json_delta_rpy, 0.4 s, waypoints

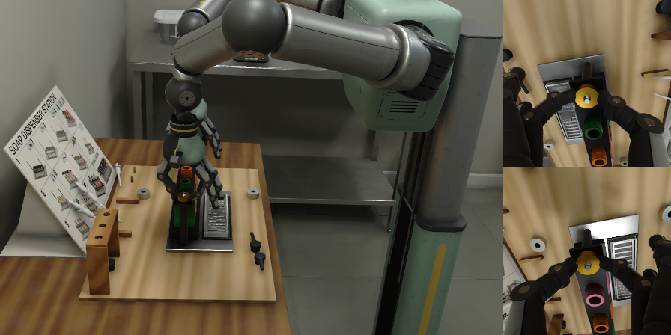R 506 -123 153, 0 0 -100, -99 11 0, 22, tips 0 -20 144, 23 78 145, 0 20 146, -23 78 145. L 505 128 153, -1 0 -100, 97 -24 -1, 21, tips 0 20 144, 23 -78 145, 0 -19 145, -23 -78 145. Base. Camera 455 1258 764, -8 -90 -43, -100 6 6

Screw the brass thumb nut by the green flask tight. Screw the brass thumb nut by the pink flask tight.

{"right": {"position": {"x": 0.6, "y": 0.8, "z": -0.4}, "rotation": {"roll": 0.1, "pitch": -0.1, "yaw": -0.3}, "grip": 0.22, "thumb": {"thumb_x": 0.0, "thumb_y": -4.2, "thumb_z": 0.3}, "index": {"index_x": 0.0, "index_y": 0.1, "index_z": -0.1}, "middle": {"middle_x": 0.0, "middle_y": 3.3, "middle_z": 0.6}, "ring": {"ring_x": 0.0, "ring_y": 0.1, "ring_z": -0.1}}, "left": {"position": {"x": -0.8, "y": -1.1, "z": 1.1}, "rotation": {"roll": -0.1, "pitch": 0.0, "yaw": -0.3}, "grip": 0.05, "thumb": {"thumb_x": 0.0, "thumb_y": -26.5, "thumb_z": -12.7}, "index": {"index_x": 0.0, "index_y": 0.3, "index_z": 0.1}, "middle": {"middle_x": 0.0, "middle_y": 37.7, "middle_z": -21.8}, "ring": {"ring_x": 0.0, "ring_y": -0.5, "ring_z": -0.2}}, "base": {"forward": -0.1, "left": 0.0, "turn_left": 0.0}}
